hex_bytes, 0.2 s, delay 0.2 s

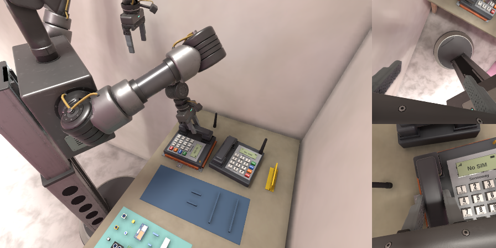R 35 674 639, 38 91 -15, -45 4 -89, 31. L -207 360 832, 0 100 0, -25 0 -97, 110. Base. Camera 754, -1 71 70, 100 1 0

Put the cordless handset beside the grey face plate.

7F080782F800800800C3F800800800800800800000800800800
